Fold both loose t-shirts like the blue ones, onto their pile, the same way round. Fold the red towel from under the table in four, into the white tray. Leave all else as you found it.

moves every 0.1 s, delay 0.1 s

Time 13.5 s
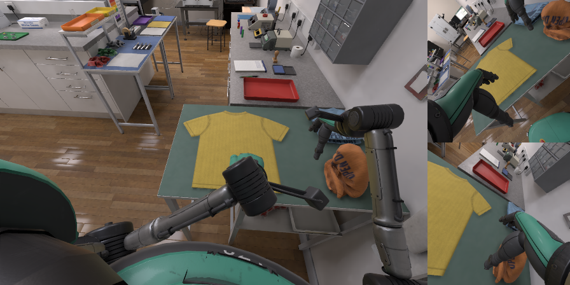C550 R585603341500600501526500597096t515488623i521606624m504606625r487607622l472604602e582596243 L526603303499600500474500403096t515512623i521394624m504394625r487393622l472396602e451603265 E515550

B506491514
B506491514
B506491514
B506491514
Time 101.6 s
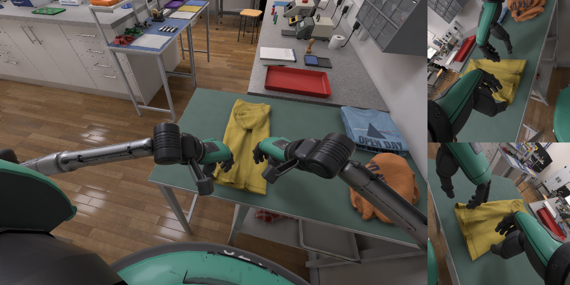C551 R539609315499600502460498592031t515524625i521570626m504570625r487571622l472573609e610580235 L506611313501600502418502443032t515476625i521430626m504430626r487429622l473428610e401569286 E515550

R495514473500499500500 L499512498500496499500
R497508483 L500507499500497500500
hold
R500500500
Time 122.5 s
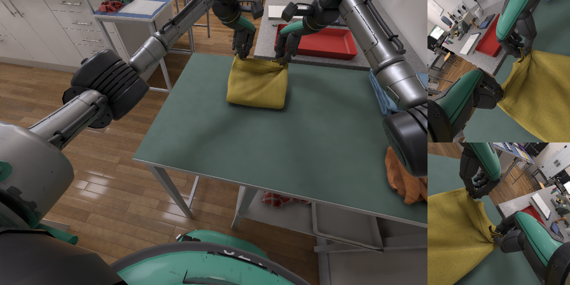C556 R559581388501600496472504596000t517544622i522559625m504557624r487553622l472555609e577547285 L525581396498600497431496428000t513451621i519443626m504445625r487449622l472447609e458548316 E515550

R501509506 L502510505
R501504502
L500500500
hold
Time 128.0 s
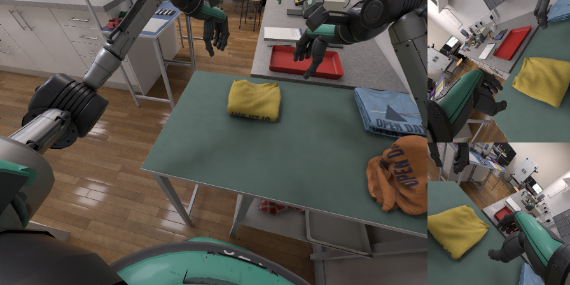C553 R565564366498598518489482598055t515511624i521582625m504582625r487582621l472585609e599564268 L504564392506600506431509428027t515474625i521433625m504432625r487432621l472430609e436554315 E515550

R500482500e495481498 L500483500e504482496
R500482500e495481498 L500482500e504482496
R500482500e495481498 L500481500e504482496
R500482500499500500500e495481499 L500482500e504482496
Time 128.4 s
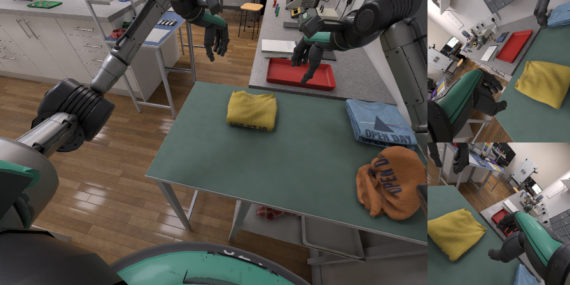C552 R565565369498598518490482598055t515511624i521582625m504582625r487582621l472585609e598565270 L505565394506600506431509428027t515474625i521433625m504432625r487432621l472430609e438556316 E515550

R500485500e494483498 L500485500e504484496
R500491500e495488497 L500491501e504489496
R500498500e497496498 L500498500e503497497
hold
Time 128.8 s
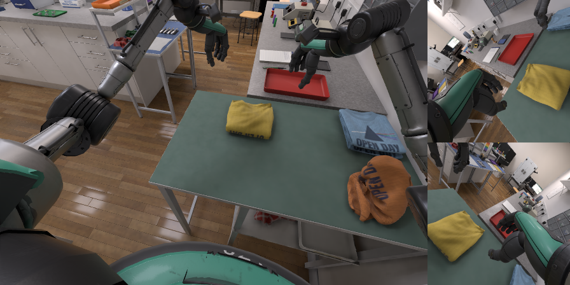C551 R566568371498599517490483598055t515511624i521582625m504582625r487582621l472585609e596567271 L505568397506600506431508428027t515474625i521433625m504432625r487432621l472430609e441558316 E515550

hold
hold
R500498500
R496503498501501500500t500498500i500502500m500502500r500502500l500502500 L494499497500499499500
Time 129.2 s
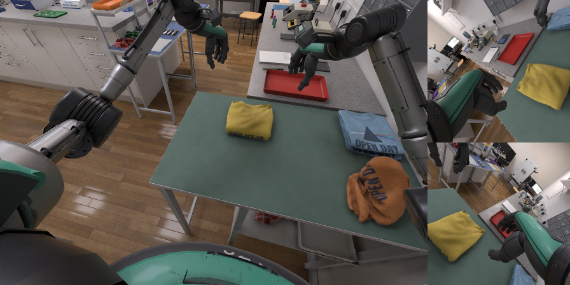C551 R566569371498599517490483598055t515511624i521582625m504582625r487582621l472585609e596567270 L505569396506600506431508428027t515474625i521433625m504432625r487432621l472430609e441558315 E515550

R487515495504504500500 L478501490501498499500
R480526493506506500500i500502500r500502500 L464504485502498498500
R477529492507506500500 L459504483502497498500
R476530492508506500500 L459504482502497498500
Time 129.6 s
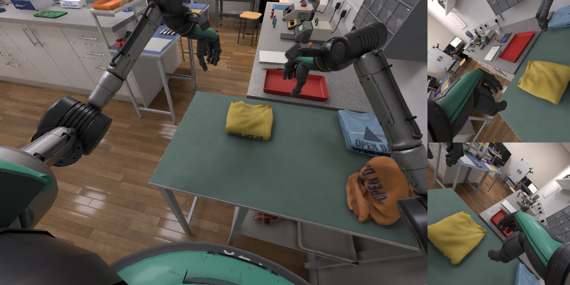C551 R561575370499598522495478597059t515510624i521584625m504584625r487584621l472587609e594573267 L497569393507599508433511427027t515474625i521433625m504432625r487432621l472430609e432562312 E515550

R477530492508507500500 L460504482502497498500
R478530492507507500500 L461504483502497498500
R478530492507506500500 L460504483501498498500
R477532492507507499500 L461507483501497498500
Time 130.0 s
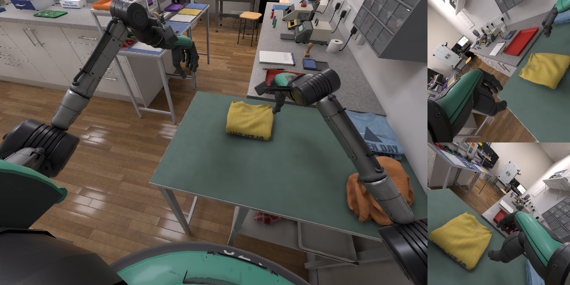C551 R551590366502594534506466594059t515510624i521584625m504584625r487585621l472587609e588585258 L478572384510599513437516424027t515474625i521433625m504432625r487432621l472430609e412568299 E515550

R474537492508508499500 L463512481500496499500
R473542492509509498500 L465515479499495500500
R473543492509509498500 L465516479500494500500
R477536493508507498500e477513488 L471514482500495500500
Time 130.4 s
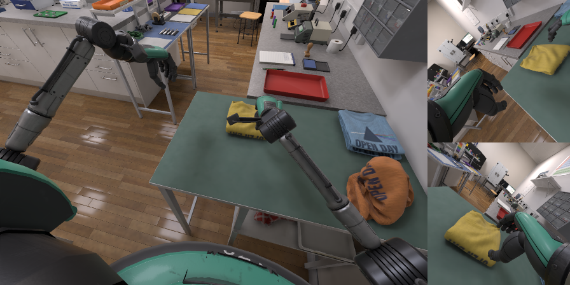C551 R541604364507590543515456589059t515510624i521584625m504584625r487585621l472587609e581593252 L463576377511598514442518421027t515474625i521433625m504432625r487432621l472430609e402568288 E515550

R488518496504504499500 L485508491
R498504500 L497502498
R502501501500500500500
hold
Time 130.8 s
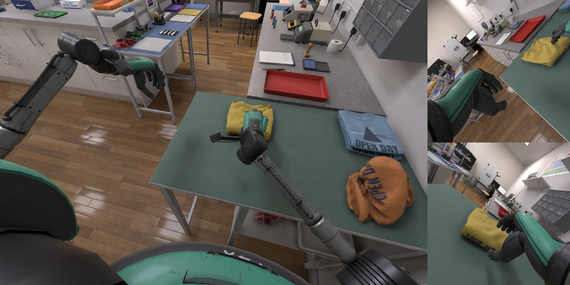C551 R535614362512587549521450584059t515510624i521584625m504584625r487585621l472587609e575596249 L456580373510598515445518418027t515474625i521433625m504432625r487432621l472430609e396568280 E515550

hold
hold
hold
R500498500 L499499500
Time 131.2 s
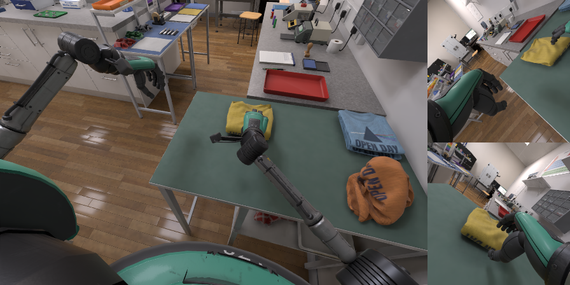C551 R535614362512587549520450584059t515510624i521584625m504584625r487585621l472587609e574596249 L456580372510598515445518418027t515474625i521433625m504432625r487432621l472430609e396568280 E515550

hold
hold
L500500499
R500499499
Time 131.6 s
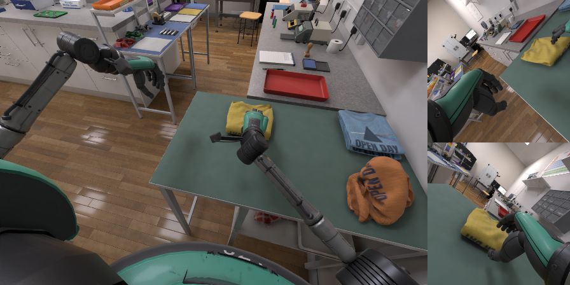C551 R535614362512587549520450584059t515510624i521584625m504584625r487585621l472587609e574596249 L456580372510598515445518418027t515474625i521433625m504432625r487432621l472430609e396568279 E515550

hold
R500504501
R500509503
R500512504
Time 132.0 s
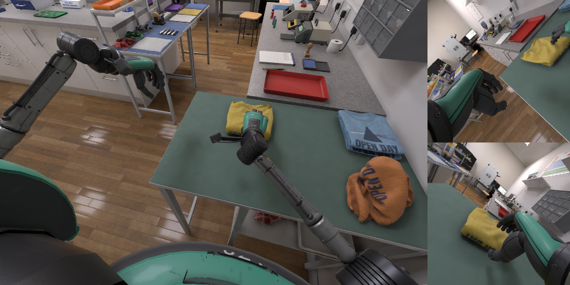C551 R535615363512587549520450584059t515510624i521584625m504584625r487585621l472587609e574596249 L456580372510598515445518418027t515474625i521433625m504432625r487432621l472430609e396568279 E515550

R499512504
R499512503
R500511503
R500507502
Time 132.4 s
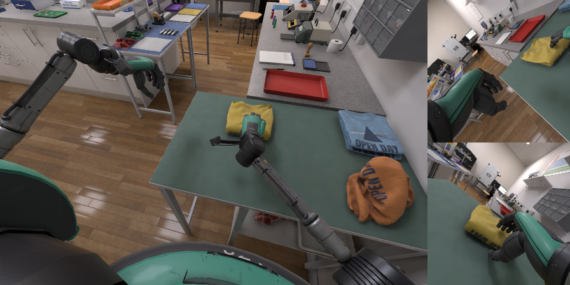C551 R535620364512587549520450584059t515510624i521584625m504584625r487585621l472587609e573596249 L456580372510598515445518418027t515474625i521433625m504432625r487432621l472430609e396568279 E515550

hold
R500500500
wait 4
R501500501
hold
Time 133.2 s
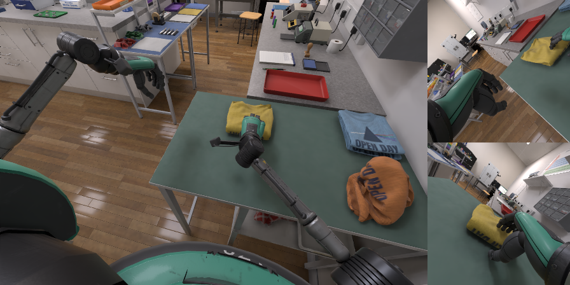C551 R535622365512587549520450584059t515510624i521584625m504584625r487585621l472587609e572596249 L456580372510598515445518418027t515474625i521433625m504432625r487432621l472430609e396568279 E515550

hold
hold
R500500502t500501500i500499500m500499500r500499500l500499500
R501500504t500503500i500497500m500497500r500497500l500498500
R502500505t500505500m500499500r500494500l500494500
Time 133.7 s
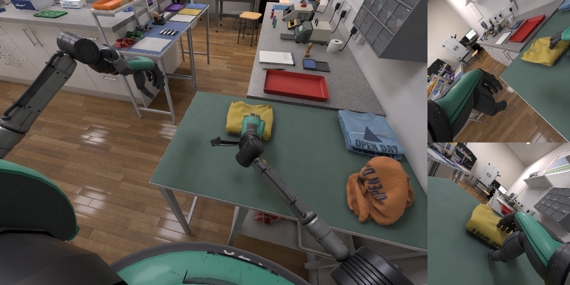C551 R535622366512587549520450584059t515510624i521584625m504583625r487584621l472586610e572596250 L456580372510598515445518418027t515474625i521433625m504432625r487432621l472430609e396568279 E515550

R501501505t500502500m500498500r500498500l500499500
R501501505t500503500i500498500r500495500l500496500
R501501504t500510499i500494500m500496500r500496500l500496500
R501501503t500504500i500495500m500496500r500497500l500497500
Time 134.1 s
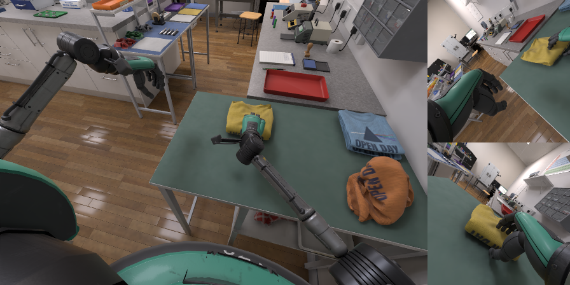C551 R536622368512587549520450584052t515514624i521580625m504581625r487579621l472581610e572596251 L456580372510598515445518418027t515474625i521433625m504432625r487432621l472430609e396568279 E515550

R501501503t500505500r500496500l500496500
R502501504t501515497i500491499m500494499r500495500l500495500
R502501504t502527493i499485497m500492498l500495500
R501501504t502527492i499484497m500490498r500496500l500495500
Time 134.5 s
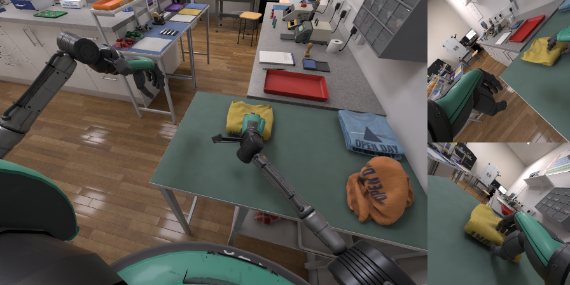C551 R536623370512587549520450584031t516527623i521571625m504575625r487573621l472575610e571595252 L456580372510598515445518418027t515474625i521433625m504432625r487432621l472430609e396568279 E515550

R501501504i500489498m500491499r500494500l500494500
R501501504t501506499m500493500r500493500l500493500
R501500503t500502500r500493500l500494500
R500500501t500500501i500495499r500495500l500495500
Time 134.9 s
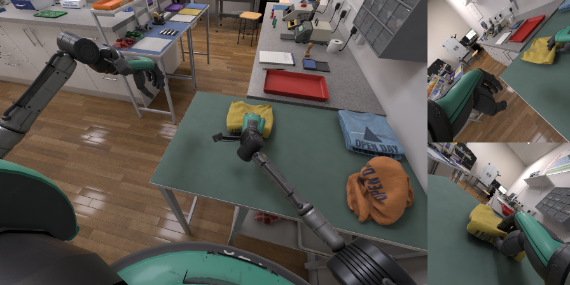C551 R537623371512587549520450584004t517544619i521562623m504565624r487566621l472568610e571595253 L456580372510598515445518418027t515474625i521433625m504432625r487432621l472430609e396568279 E515550

R500501499t500500501i500496500m500498500r500495500l500496500
R499502497t500500501l500497500
R499502497t500503499i500495499m500497500l500497500
R499501498t501509497i499492497m500496499r500498500
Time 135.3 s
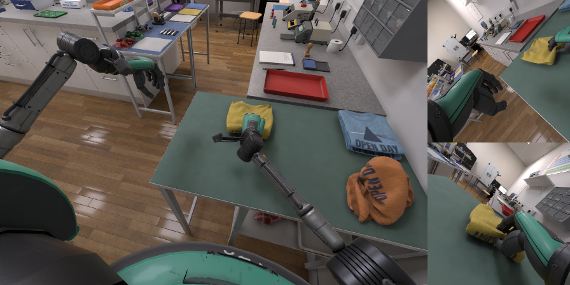C551 R536624371512587549520450584005t516542621i521561624m504563624r487561622l472563610e571595253 L456580372510598515445518418027t515474625i521433625m504432625r487432621l472430609e396568279 E515550

R500501498t501508498i499492498r500498500l501498500
Rt500506498i500493498r500498500
R500500499t500505499m500498500r500498500l500498500
Rt500503499i500494498r500497500
Rt500501500i499495499
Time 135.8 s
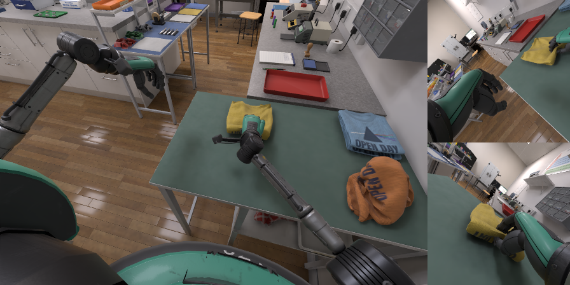C551 R536624370512587549520450584003t516542621i521560625m504561624r487559622l472560610e571595252 L456580372510598515445518418027t515474625i521433625m504432625r487432621l472430609e396568279 E515550

Rt500500501i499496499l500499500
Rt500498501m500499500
Rt500498501i500498500r500498500l500499500
Rt500497501m500500501l500499500
Rt500497501i500499500
Rl500499500
Rr500499499l500499500
Rt500498500
hold
Ri501500500
hold
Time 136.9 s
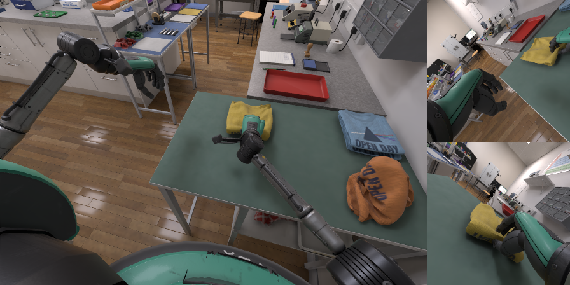C551 R536624370512587549520450584009t515535623i521559625m504560625r487555621l472557610e571595252 L456580372510598515445518418027t515474625i521433625m504432625r487432621l472430609e396568279 E515550

Rt500499501
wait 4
Rt500502499
R500501499t500506499i499497500m500499500
R500502499t501512496i499494498m501497499
Rt502518493i499490497m501495498l501499500
R500502499t503525488i499485494m501492497r500498500
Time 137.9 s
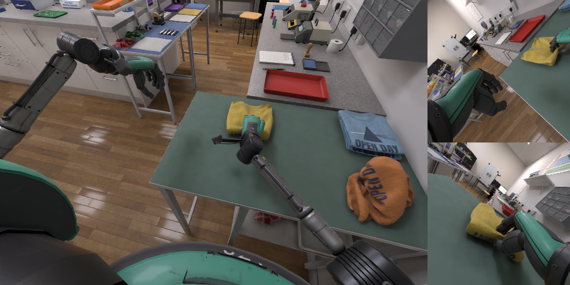C551 R536625370512586549520450584004t515539623i521558625m504559625r487555621l472557610e571595252 L456580372510598515445518418027t515474625i521433625m504432625r487432621l472430609e396568279 E515550

Rt503525488
Rm500493497l500499500
Ri500484494
Rt503525488m500492497l500499500
Rr501498500
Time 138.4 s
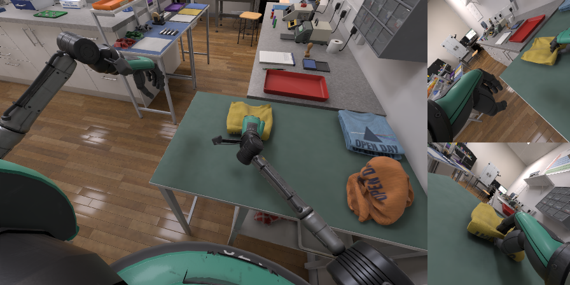C551 R536625370512586549520450584001t516542622i522558625m504558625r487554622l473555610e571595252 L456580372510598515445518418027t515474625i521433625m504432625r487432621l472430609e396568279 E515550

Rt503525488i498483493l500499500
Rm500491496
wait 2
R500495501499500500500l500499500
R501490502498500500500e504496505
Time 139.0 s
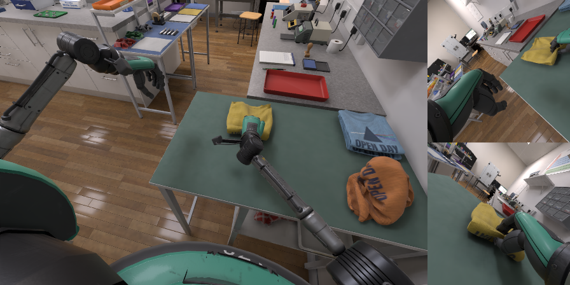C551 R536625370512587548520450584001t515542623i521558625m504558625r488553622l472554610e571595252 L456580372510598515445518418027t515474625i521433625m504432625r487432621l472430609e396568279 E515550

R501487502498500501500
R502487502498500501500
R502487502498500501500
R502486502497500500500
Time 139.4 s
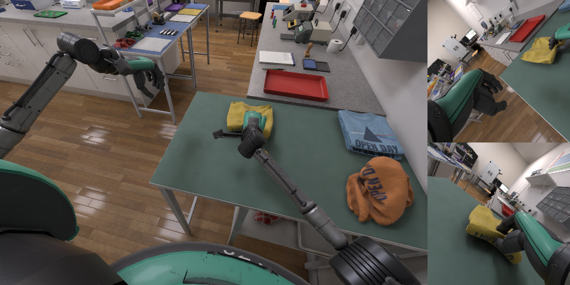C551 R537620370511588546521453586001t515542623i521558625m504558625r488553622l472554610e572594254 L456580372510598515445518418027t515474625i521433625m504432625r487432621l472430609e396568279 E515550

R503482504497500500500r500499500
R503478506497500501500
R504477506496500501500
R504476507496500501500e507488516
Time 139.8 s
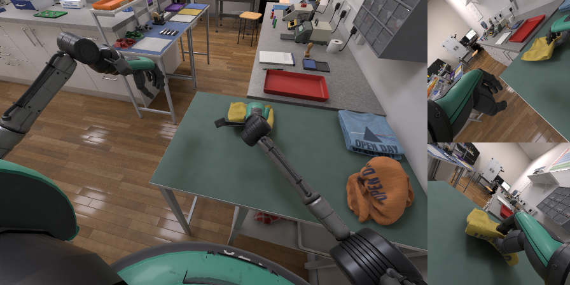C551 R538612372510590542521457588001t515542623i521558625m504557625r488552622l472554610e573592257 L456580372510598515445518418027t515474625i521433625m504432625r487432621l472430609e396568279 E515550

R503476506496500501500e512484519
R504476506496501501500e508485517
R505476506496501501500
R504476506496500501500
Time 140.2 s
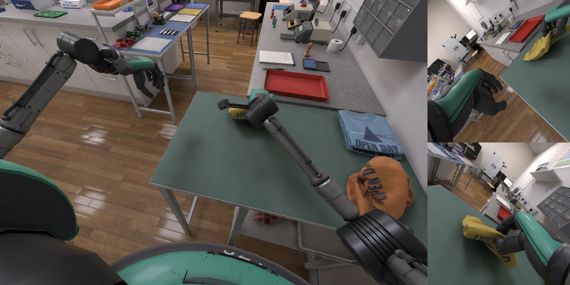C551 R540601375509593535522464590001t515541623i521558625m504557625r488552622l472554610e576585265 L456580372510598515445518418027t515474625i521433625m504432625r487432621l472430609e396568279 E515550

R505475506496501501500e507483516
R507473505496502501500e509479518
R508472505495502501500e504482516
R507472505495502502500e499484514
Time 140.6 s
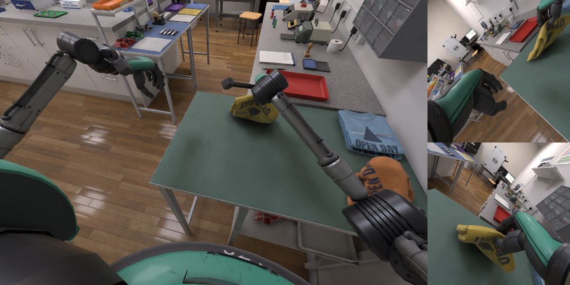C551 R542589377508595529525470592001t515541623i521558625m504557625r488552622l472554610e578578272 L456580372510598515445518418027t515474625i521433625m504432625r487432621l472430609e396568279 E515550

R507472505496502502500
R507471505496503501500
R507472505495503501500
R507472505495502501500
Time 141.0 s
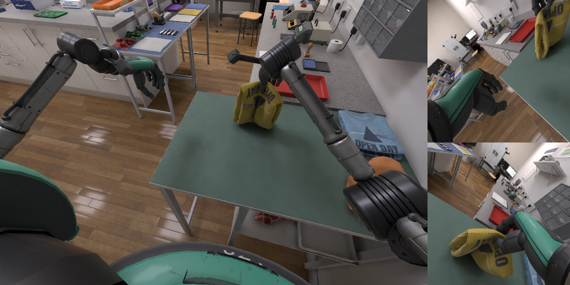C551 R545579379507597523528476593001t515541623i521558625m504557625r488552622l472554610e577573277 L456580372510598515445518418027t515474625i521433625m504432625r487432621l472430609e396568279 E515550

R507472505496502501500
R506473504497502501500
R504483502498501501500
R502494500499501500500
